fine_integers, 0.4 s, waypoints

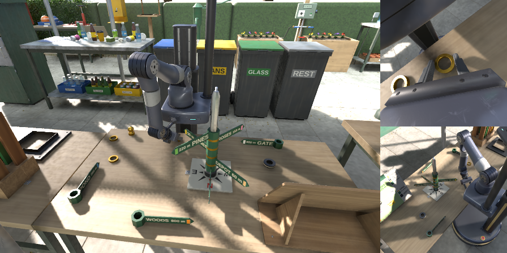R 189 -6 20, -70 30 -64, 40 92 0, 49. Base. Camera 1167 200 729, -84 -11 -54, -13 99 0
18916,-628,1982,-4664,-22300,-2128,4868,0,0,0

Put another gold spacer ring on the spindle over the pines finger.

20954,-734,7902,-4935,-22511,-2153,3691,2,-8,0
